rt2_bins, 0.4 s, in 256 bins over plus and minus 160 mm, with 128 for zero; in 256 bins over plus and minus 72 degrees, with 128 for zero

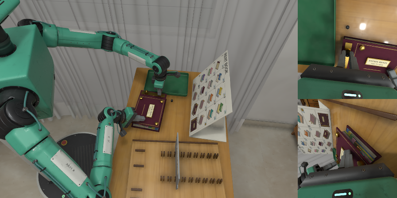R 522 -110 65, 81 11 -57, -57 -8 -82, 0. L 658 32 82, -1 0 -100, -45 -89 0, 12. Base. Camera 436 -737 1014, 12 61 -78, 97 -23 -3

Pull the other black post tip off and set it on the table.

0 128 128 128 128 128 128 255 129 127 149 128 128 128 255 128 128 128
